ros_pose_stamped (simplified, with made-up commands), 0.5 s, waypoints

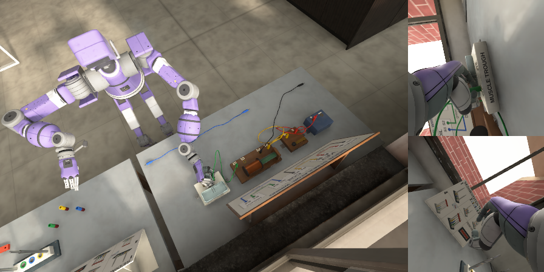R 546 -364 243, 50 -41 -77, 87 16 47, 13, tips 17 27 107, 17 67 108, 6 43 74, -10 40 66. L 767 208 40, 58 67 -46, -77 64 -6, 0, tips 14 -36 105, 19 -57 107, 7 -45 63, -10 -43 56. Base. Camera 1081 123 1158, -45 12 -88, 46 88 -12
right_pose: {position: {x: 0.5458, y: -0.3644, z: 0.2431}, orientation: {x: 0.646, y: 0.683, z: 0.024, w: 0.341}}
right_gripper: {position: 0.0133}
right_thumb: {thumb_x: 0.0172, thumb_y: 0.0269, thumb_z: 0.1067}
right_index: {index_x: 0.0173, index_y: 0.0671, index_z: 0.1080}
right_middle: {middle_x: 0.0058, middle_y: 0.0433, middle_z: 0.0737}
right_ring: {ring_x: -0.0098, ring_y: 0.0402, ring_z: 0.0660}
left_pose: {position: {x: 0.7671, y: 0.2077, z: 0.0399}, orientation: {x: -0.377, y: 0.768, z: 0.198, w: 0.478}}
left_gripper: {position: 0.0000}
left_thumb: {thumb_x: 0.0137, thumb_y: -0.0364, thumb_z: 0.1046}
left_index: {index_x: 0.0186, index_y: -0.0568, index_z: 0.1074}
left_middle: {middle_x: 0.0066, middle_y: -0.0449, middle_z: 0.0628}
left_ring: {ring_x: -0.0100, ring_y: -0.0433, ring_z: 0.0561}
base: {forward: 0.0000, left: 0.0000, turn_left: 0.000}

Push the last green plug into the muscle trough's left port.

right_pose: {position: {x: 0.5474, y: -0.3642, z: 0.2425}, orientation: {x: 0.646, y: 0.683, z: 0.023, w: 0.341}}
right_gripper: {position: 0.0131}
right_thumb: {thumb_x: 0.0171, thumb_y: 0.0267, thumb_z: 0.1066}
right_index: {index_x: 0.0173, index_y: 0.0662, index_z: 0.1080}
right_middle: {middle_x: 0.0058, middle_y: 0.0434, middle_z: 0.0739}
right_ring: {ring_x: -0.0098, ring_y: 0.0403, ring_z: 0.0658}
left_pose: {position: {x: 0.7671, y: 0.2075, z: 0.0448}, orientation: {x: -0.375, y: 0.770, z: 0.202, w: 0.475}}
left_thumb: {thumb_x: 0.0214, thumb_y: -0.0612, thumb_z: 0.0868}
left_index: {index_x: 0.0246, index_y: -0.0315, index_z: 0.0865}
left_middle: {middle_x: 0.0066, middle_y: -0.0450, middle_z: 0.0627}
left_ring: {ring_x: -0.0100, ring_y: -0.0433, ring_z: 0.0556}
base: {forward: 0.0001, left: 0.0002, turn_left: 0.000}
